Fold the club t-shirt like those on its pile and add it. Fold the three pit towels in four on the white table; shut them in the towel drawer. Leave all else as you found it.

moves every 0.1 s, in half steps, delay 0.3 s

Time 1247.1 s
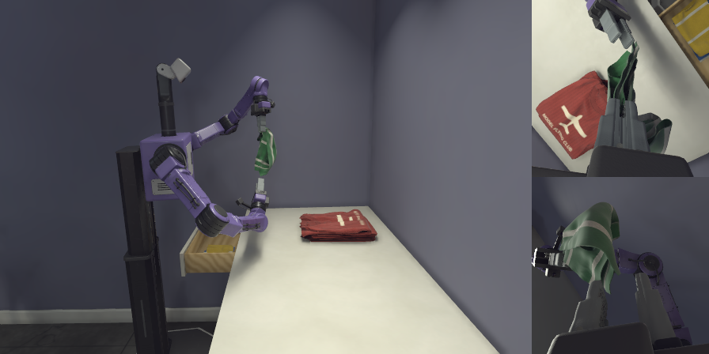C512 R490589643507438578475575561030e452595528 L494533661502597475436520575003e447527728

R513484520
R511484520
R509484520498500500497
R507482521
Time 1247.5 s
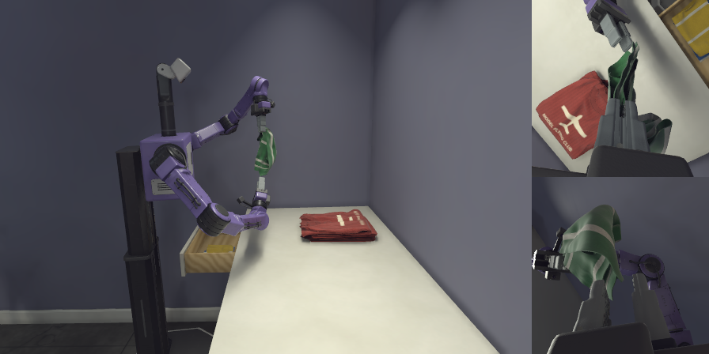C512 R492587644507438578475575561025e453595530 L494533661502597475436520575003e447527728

R505482521
R503482522
R501486522500500500491
R499492521
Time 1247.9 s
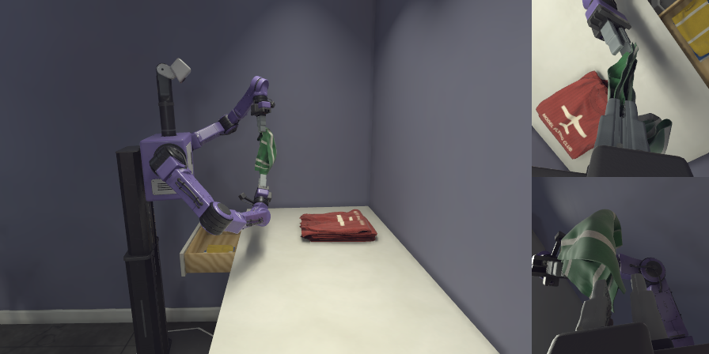C512 R493584648507439579475575561022e455595532 L494533661502597475436520575003e447527728

R498498517
R497498515
R499496515
R499492515
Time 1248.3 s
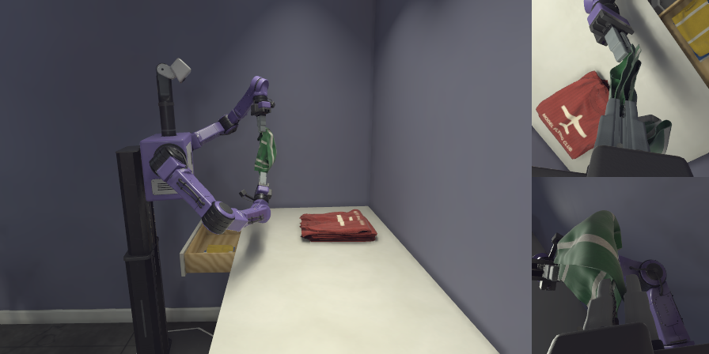C512 R494582652507439579475575561013e457595534 L494533661502597475436520575003e447527728

R499490513
R500490508
hold
hold
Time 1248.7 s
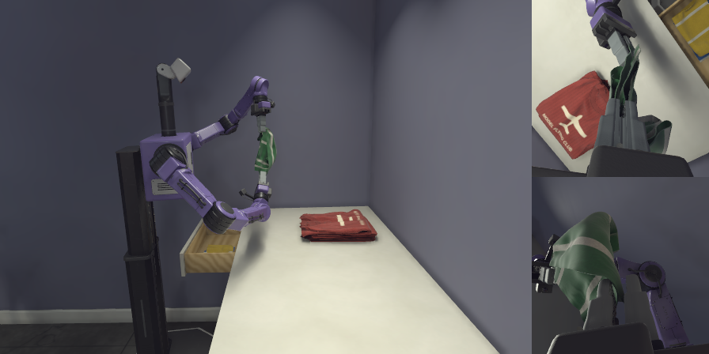C512 R494582654507439579475575561013e457595536 L494533661502597475436520575003e447527728

hold
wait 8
R500502500500500500495
R500502498500500500494
hold
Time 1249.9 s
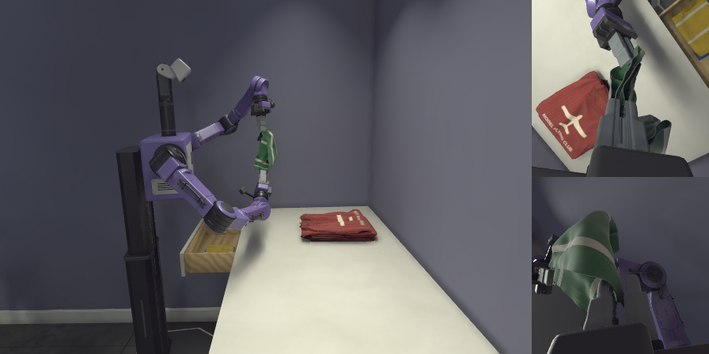C512 R494581655507439579475575561013e458595537 L494533661502597475436520575003e447527728

R500500498500500500495
hold
hold
hold
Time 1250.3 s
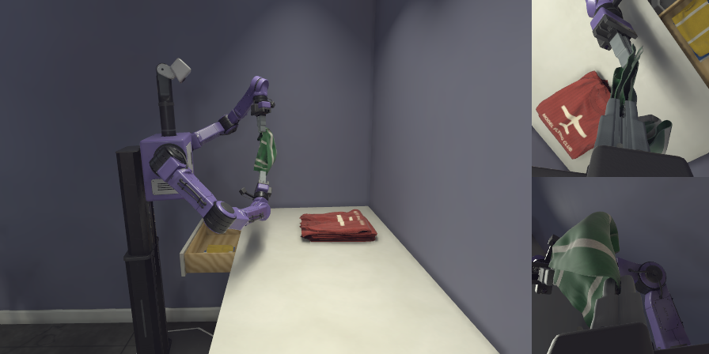C512 R494581655507439579475575561002e458595537 L494533661502597475436520575003e447527728

hold
hold
hold
hold
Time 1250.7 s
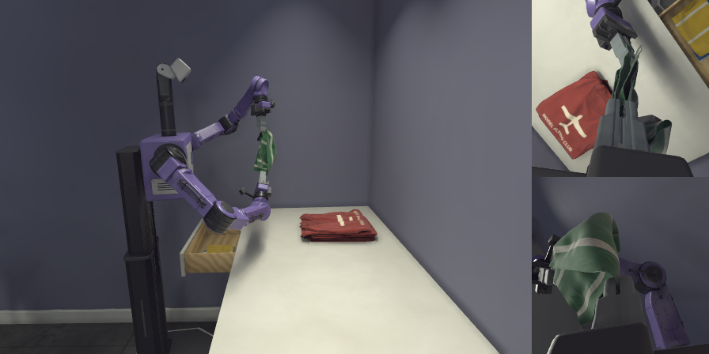C512 R494581655507439579475575561002e458595536 L494533661502597475436520575003e447527728

hold
R498506490
R497512480
R497516472
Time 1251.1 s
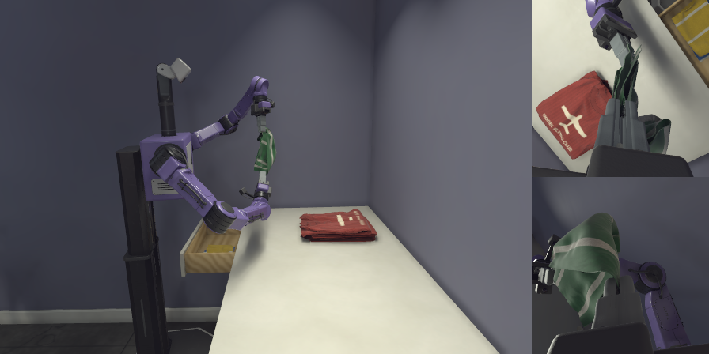C512 R494581655507439579475575561002e458595536 L494533661502597475436520575003e447527728

R499516469
hold
hold
R499504496
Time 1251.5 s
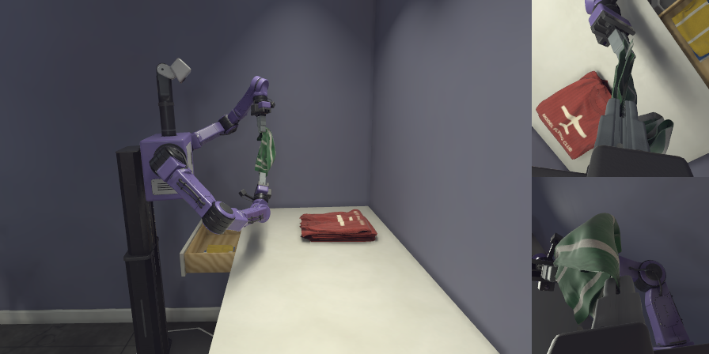C512 R493583652507439579475575561002e457595535 L494534661502597475436520575003e447527728

hold
R500504498
hold
hold
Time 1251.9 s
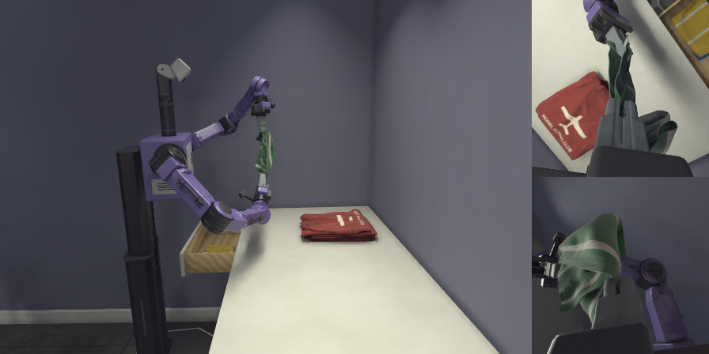C512 R493583650507438579475575561002e456595533 L494534661502597475436520575003e447527728

hold
hold
R500500498492500500500 L500502508500498500500
R499494496483500498500 L499510513500496500500
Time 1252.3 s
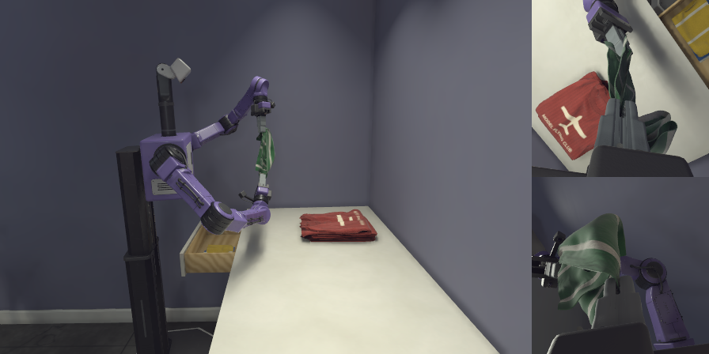C512 R493583650507438578475575561002e456595533 L494534661502597475436520575003e447527728

R497486495470500497500 L499518521502494500500
R497480495464500494500 L500526527502492501500
R495474495457500494500 L501530529502490501500
R496472493455500492500 L501532529502490501500
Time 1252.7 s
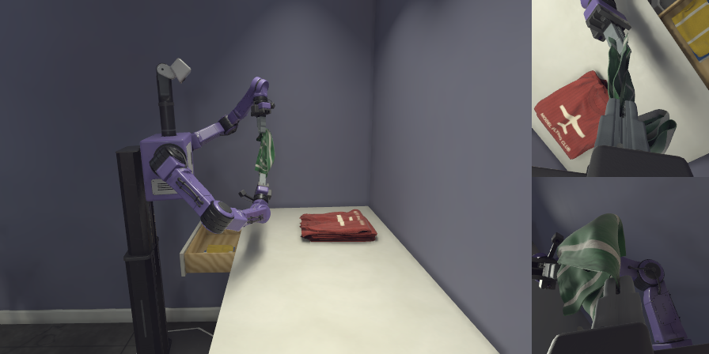C512 R493583650507443582475578557002e456593531 L494535662502597475435520574003e447527729

R496468491455502492500 L500530527502490501500
R496466491455502492500 L500528527502490501500
R495464489455500492500 L499528523503490503500
R497464488455500492500 L499526521503488503500
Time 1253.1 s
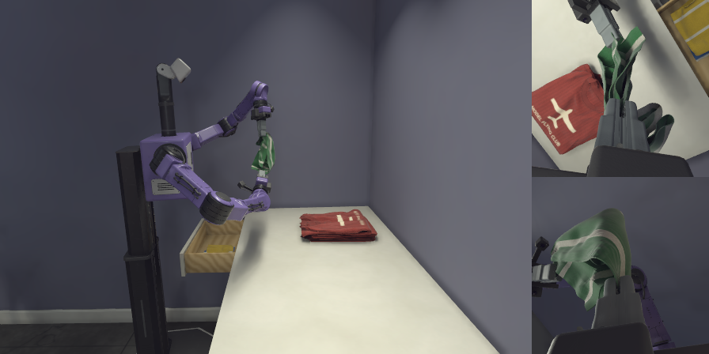C512 R493579649505464593478590537002e458583523 L494540667503597477431519570003e445530732

R497464488455498492500 L500524518503486503500
R497466488455498492500 L500520516501484504500e495518512
R497464486455496490500 L499518515501484504500e493514512
R497464486455496490500 L499518515501482504500
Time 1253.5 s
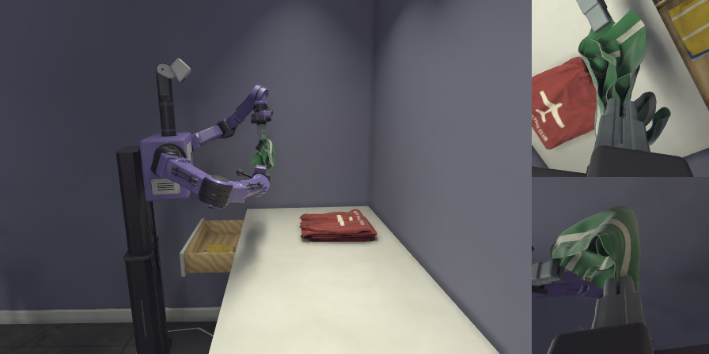C512 R492573647504488599483598512002e459567516 L494544671503598478427517566003e443532736

R496460484455494490500 L499516513501482504500
R498458484455496490500 L499516513501482506500
R498456482455496490500 L499516513501482506500
R500454482455496490500 L500516510501482506500
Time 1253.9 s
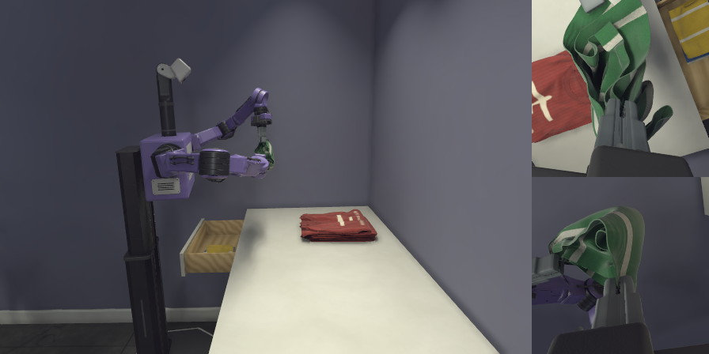C512 R491568645502510599487599490002e459544514 L494547673503598479421515560003e442534738

R500452482455496490500 L500514510501482504500
R499452480455496490500 L500512508499482504500
R500458484463496490500 L499510506501486504500
R499468488471498492500 L499508504500488502512
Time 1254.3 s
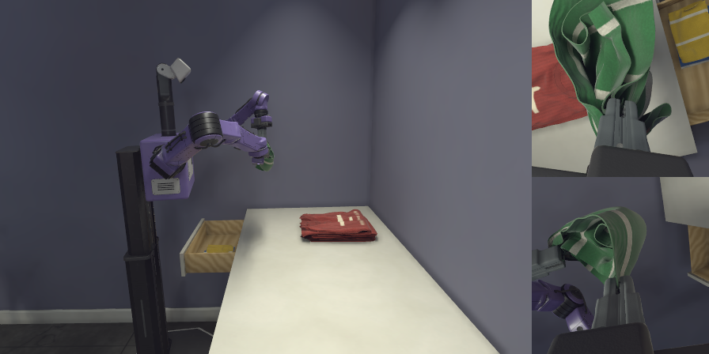C512 R491561642501535594492593465002e454518519 L494550675502598480415512551003e441535739

R500478492479498497500 L500504502499490502500
R503482493483500498500 L500500502497490503516
R501484496484500500500 L500496502495492503500
R499482496484500500500 L501494504495492503506
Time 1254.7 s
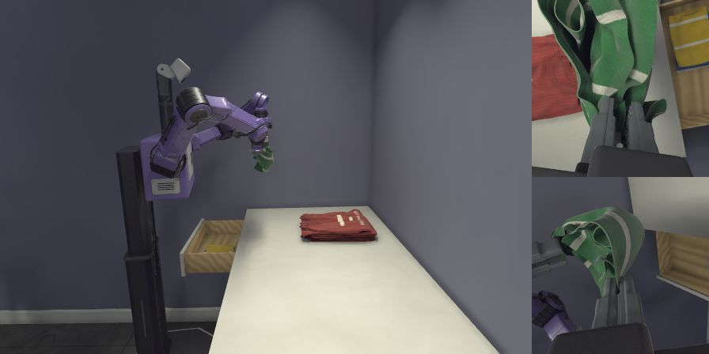C512 R491554640501555584498584445002e444500527 L494552676502598480411510543014e440535740

R498476492482500500500 L501496512491490504500
R499468486478500501500 L501498520489486505511
R499458480469500501500e469468532 L500502533483482508500e479524524
R498450474463500501500e471470536 L500506541478480509512
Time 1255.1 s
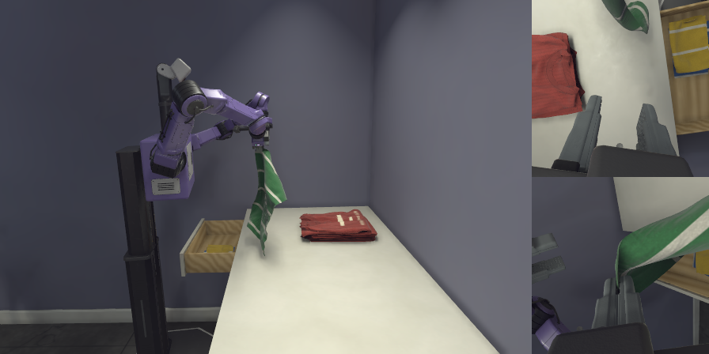C512 R491551638501564577499577436002e440495532 L494552677501597477408510538036e439535741

R499446471457500500500e476474537 L500510551474476512500
R499448471454500499500e485478541 L501514555472476513507
R500456475455502494500e489480542 L499520556470478511500
R501464477456502490500e491482539 L498530554469480509505
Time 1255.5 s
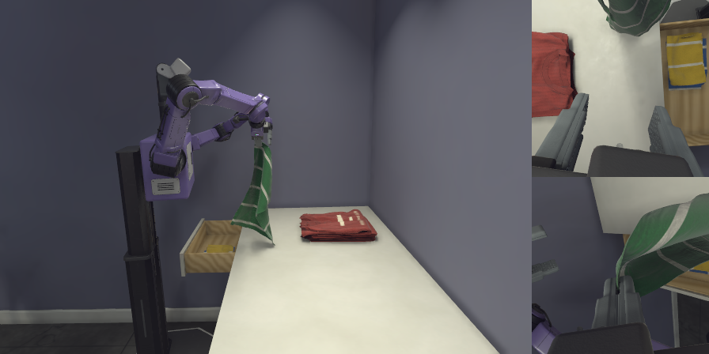C512 R491544635501576565498565424002e435489537 L495552682500595468404509527059e436538744

R501472479460502487500e492486535 L498546550469482507500
R502476481462502486500e495488532 L495560547469484507504
R500480484466502487500e498492527 L494570543471488507500
R499482486470504487500e501494522 L493576541472488505504
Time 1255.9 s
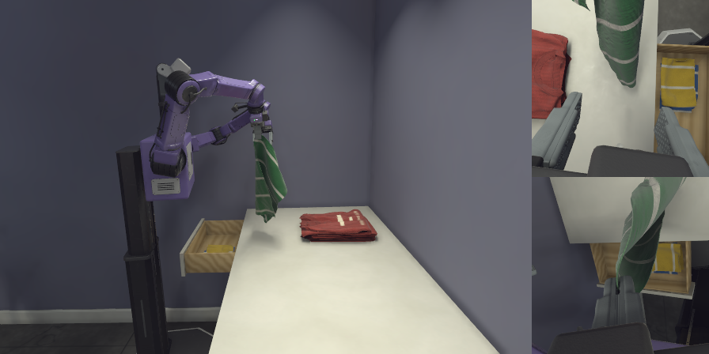C512 R491537631504590544499544410002e433486543 L494556691499587451401506513071e428544750

R499486488472504488500e504498518 L493578539476490504500
R498488490475502490500e506498517 L492576537478490503500
R498492492479502491500e508500515 L493562530482492504500
R501494494484500494500e507500511 L495546524486494503500
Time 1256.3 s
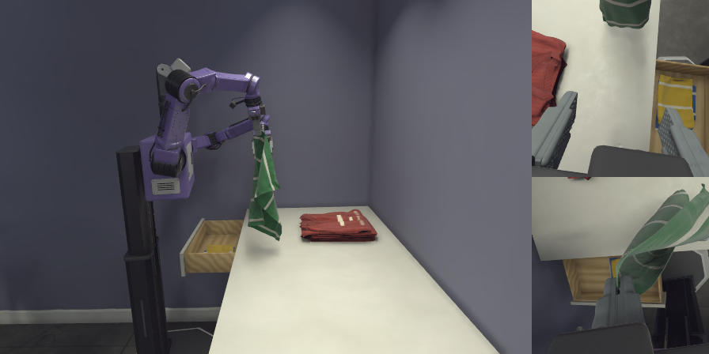C512 R491533628512596526501526403002e432484548 L494567699500578437400504505079e419551755

R501498496491500496500 L497528513
hold
R500500498
hold
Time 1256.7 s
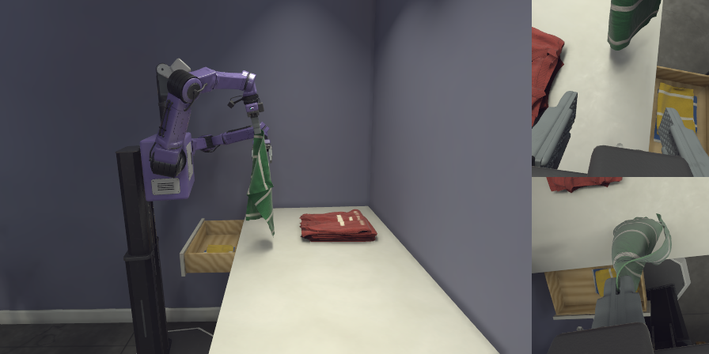C512 R491532627517598514501514401002e433484550 L492577704502571430400502500079e411555757

hold
hold
hold
hold
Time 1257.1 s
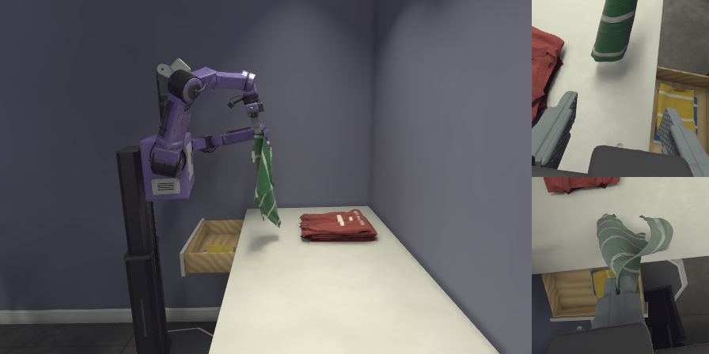C512 R491532627517598513501513401002e433484551 L492578704502571429400502500079e410555758

hold
hold
hold
hold
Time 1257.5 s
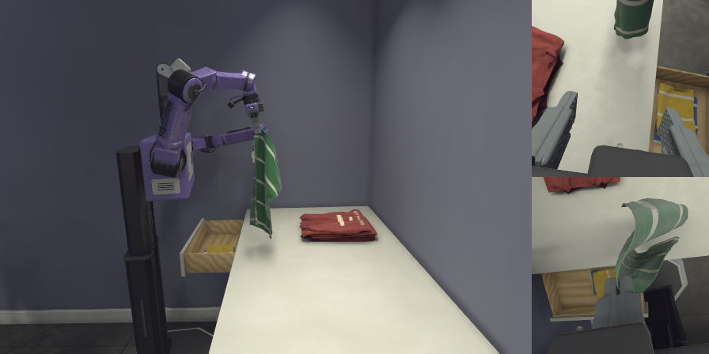C512 R491532627517598513501513401002e433484551 L492579704502571429400502500079e410555758

hold
hold
hold
hold
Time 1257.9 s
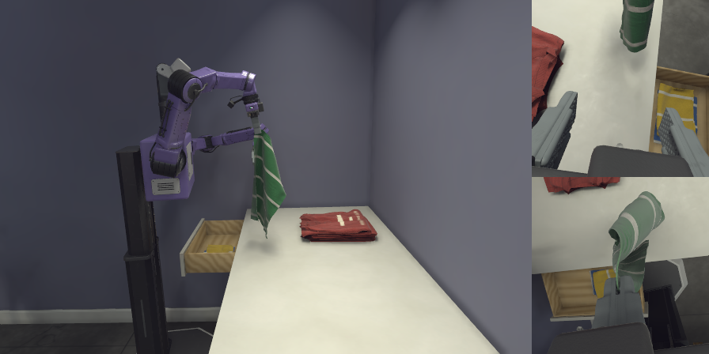C512 R491532627517598513501513401002e433484551 L492579704502571429400502500079e410555758

hold
hold
hold
hold
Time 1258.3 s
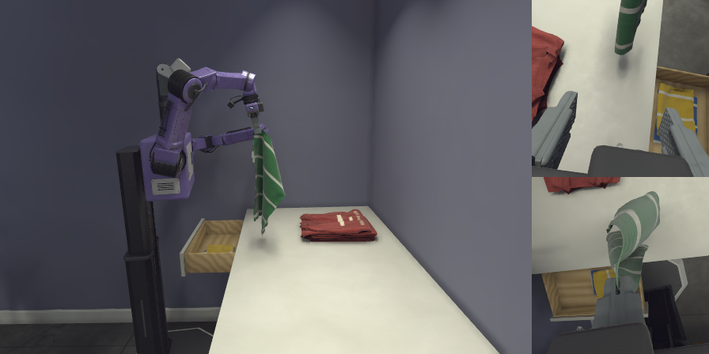C512 R491532627517598513501514401002e433484551 L492578704502571429400502500079e410555757

hold
hold
hold
hold
